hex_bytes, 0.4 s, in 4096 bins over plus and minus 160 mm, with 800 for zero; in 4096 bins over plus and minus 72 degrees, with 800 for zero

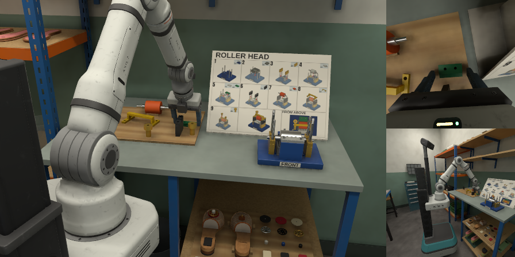R -18 520 1217, 9 94 33, 97 0 -25, 78. Base. Camera 547, 0 41 91, 100 -1 0

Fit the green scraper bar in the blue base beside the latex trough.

8007FF8067FD800807D21800800800
